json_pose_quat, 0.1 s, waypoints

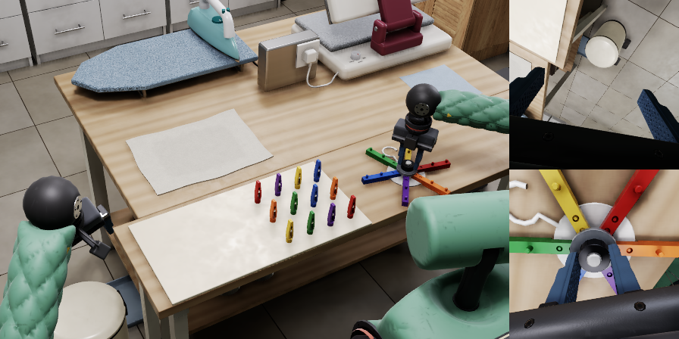R 677 -356 44, 1 0 -100, -78 -62 0, 34. L 455 567 295, 37 -16 -91, -23 94 -26, 110. Base. Camera -440 630 1214, 69 -32 -65, -40 -92 3
{"right": {"position": [0.677, -0.356, 0.044], "rotation": [0.000, -0.901, 0.434, -0.005], "gripper": 0.034}, "left": {"position": [0.455, 0.567, 0.295], "rotation": [0.175, -0.138, 0.969, -0.110], "gripper": 0.110}, "base": [0.000, 0.000, 0.000]}

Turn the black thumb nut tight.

{"right": {"position": [0.684, -0.337, 0.045], "rotation": [0.000, -0.900, 0.435, -0.004], "gripper": 0.000}, "left": {"rotation": [0.177, -0.135, 0.969, -0.109]}}
